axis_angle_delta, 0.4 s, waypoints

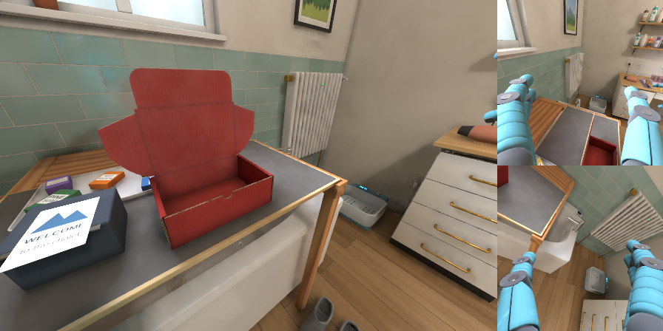R 546 -414 274, 77 42 -48, 64 -49 59, 126, tips 0 -75 146, 12 74 147, -12 74 147. L 521 243 516, 84 -54 -6, -54 -84 2, 126, tips 0 75 145, 12 -74 147, -12 -74 147. Base. Head 4 27. Camera 199 6 279, 89 6 -46, 7 -100 0

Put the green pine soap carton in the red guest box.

right position: -4.7 1.2 -3.4; rotation: 0.54 0.84 0.03 28.5; thumb: 0.0 0.0 0.0; index: 0.0 0.0 0.0; middle: 0.0 0.0 0.0
left position: 0.0 0.0 0.0
base: 0.0 0.0 0.0
